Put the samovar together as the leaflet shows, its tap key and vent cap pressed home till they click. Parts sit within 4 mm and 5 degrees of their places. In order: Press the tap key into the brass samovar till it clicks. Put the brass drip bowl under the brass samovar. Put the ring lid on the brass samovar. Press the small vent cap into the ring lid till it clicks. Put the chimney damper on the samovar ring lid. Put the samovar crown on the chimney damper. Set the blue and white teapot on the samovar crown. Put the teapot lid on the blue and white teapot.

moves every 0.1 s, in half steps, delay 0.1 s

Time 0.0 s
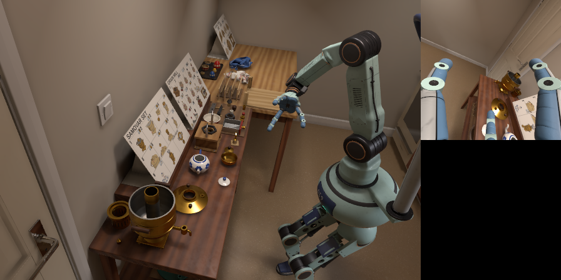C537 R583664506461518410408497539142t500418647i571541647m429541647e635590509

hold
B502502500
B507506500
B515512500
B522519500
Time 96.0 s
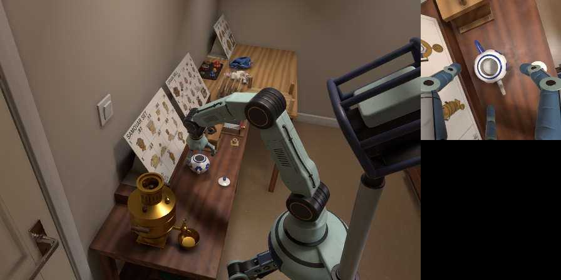C537 R503732527509594532547524415115t500434647i556533647m443533647e550624458

R503520508
R501506503
hold
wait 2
R500518504
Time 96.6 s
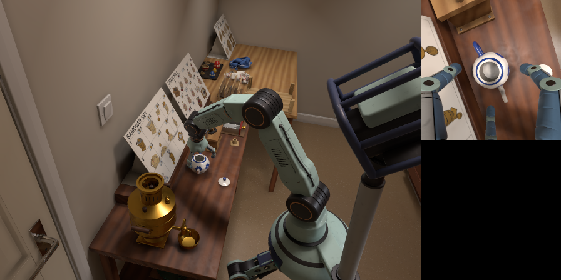C537 R503734527509594532547524415115t500434647i556533647m443533647e550625459

R502534510502498501500
R504544514
R506546514
R503544515
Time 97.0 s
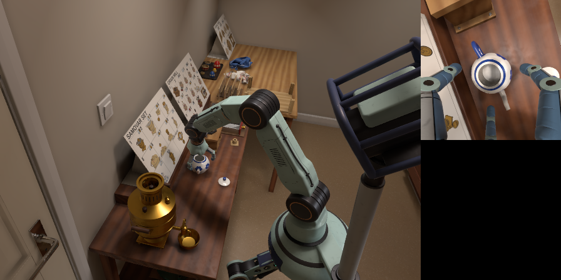C537 R503742530508594533548525416115t500434647i556533647m443533647e546629463

R503540515
R502532513
R503524508500500500500
R503514504
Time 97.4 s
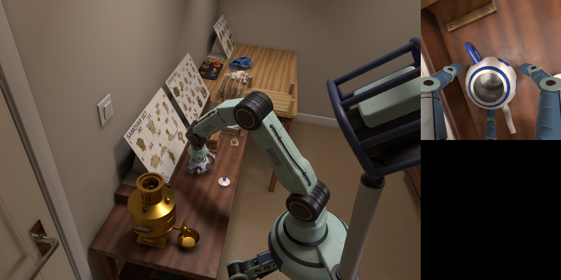C537 R504750533508594532548525416115t500434647i556533647m443533647e543632466

hold
hold
Rt500501500
Rt500506500i494496500m506496500
Rt500502500i499499500m502499500
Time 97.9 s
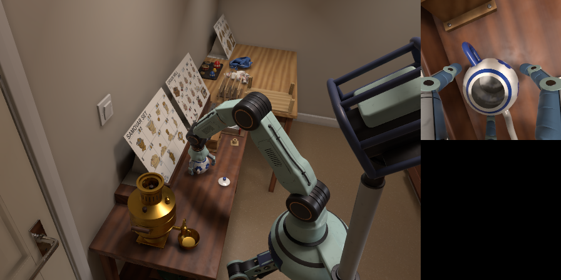C537 R504750533508594533548525416108t500437647i554531647m446531647e543633467

Rt500508501i491495501m509495501
Rt500502500i499499500m501500500
Rt500505500i491495500m509495500
Rt500498499i502501499m498501499
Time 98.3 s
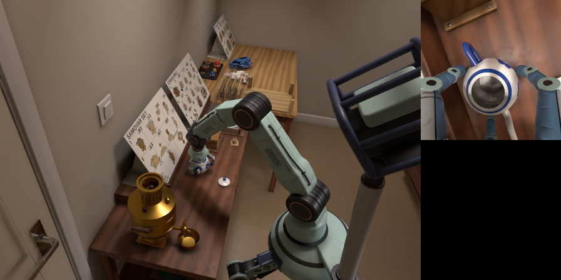C537 R504750533508594533548525416098t500442647i549528647m451528647e543632467

hold
Rt500498499i501500499m499501499
Rt500505500i493496500m507496500
Rt500512500i484491499m516491499
Rt500505500i496498500m504498500
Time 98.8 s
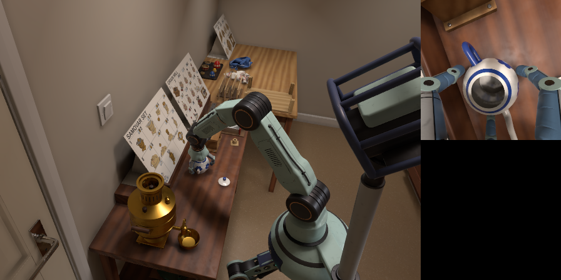C537 R504750533508594533548525416095t500443647i548527647m452527647e543632467

Rt500511499i487493499m513493499
Rt500516499i481489498m519489498
Rt500519499i476486497m524487497
Rt500526496i467481492m533481492
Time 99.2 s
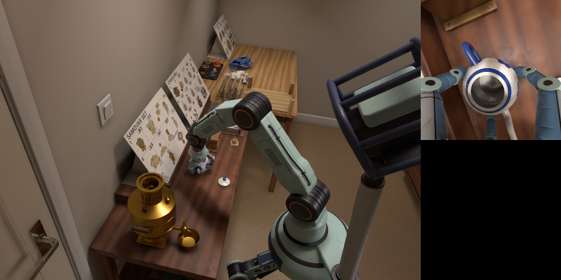C537 R504750533508594533548525416093t500444647i547527647m453527647e543632467

Rt500525497i468482493m531482494
Rt500524497i470483494m529484494
Rt500522497i473484494m527485495
Rt500521498i474484495m525486496
Rt500520498i475485496m524486496
Ri476485496m523486496
Rt500519498
R498498499i476486496
R497490496499508502500
